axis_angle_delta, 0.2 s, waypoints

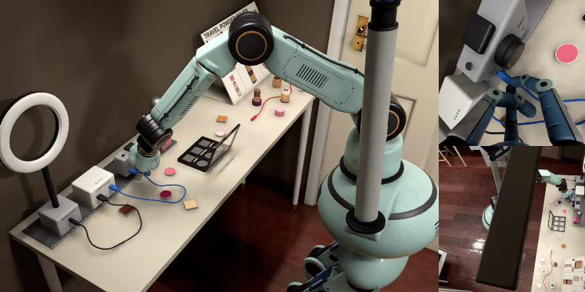R 573 259 179, 45 -14 -88, -89 -4 -45, 13, tips 0 28 102, 8 1 141, -7 2 140. Base. Camera -201 1034 1084, 42 -68 -60, -85 -53 0

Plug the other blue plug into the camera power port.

position: 0.6 0.0 -0.1; rotation: 0.27 -0.87 -0.41 0.2; gripper: 1.5; thumb: 0.0 0.0 -0.1; index: -1.6 -0.6 -1.1; middle: 1.5 -0.6 -1.1
base: 0.0 0.0 0.0
